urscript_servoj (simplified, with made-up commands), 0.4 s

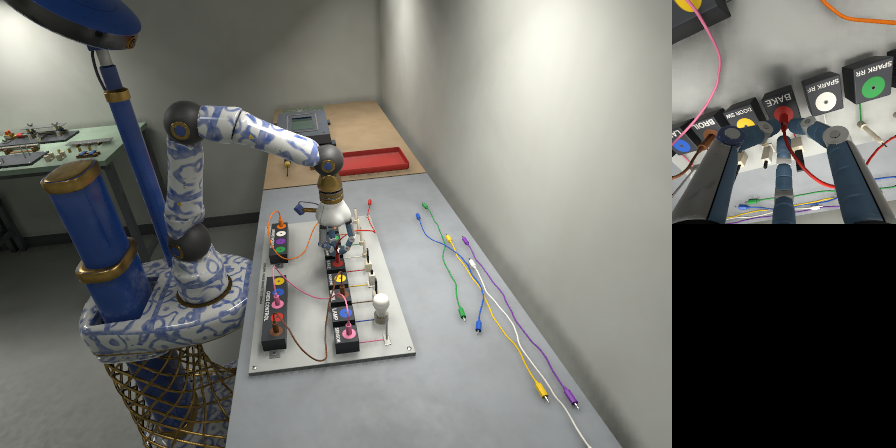R joints 30 10 24 108 -5 63 -45, 451 -60 95, 1 -1 -100, 76 65 0, 12, tips 0 -13 147, 13 7 147, -13 7 146. Torso joints 433. Base. Camera 412 -934 702, 4 85 -52, 99 -9 -7
servoj([0.5225, 0.1725, 0.4165, 1.8795, -0.0852, 1.0996, -0.7856])
rq_move(233)
set_thumb([0.000, -0.013, 0.147])
set_index([0.013, 0.007, 0.147])
set_middle([-0.013, 0.007, 0.146])
set_torso([0.433])
set_base([0.000, 0.000, 0.0000])

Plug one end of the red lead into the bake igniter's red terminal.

servoj([0.5189, 0.1872, 0.4144, 1.8971, -0.0924, 1.0698, -0.7795])
rq_move(255)
set_thumb([0.000, -0.005, 0.147])
set_index([0.006, 0.003, 0.147])
set_middle([-0.007, 0.003, 0.147])
set_base([0.000, 0.000, 0.0002])
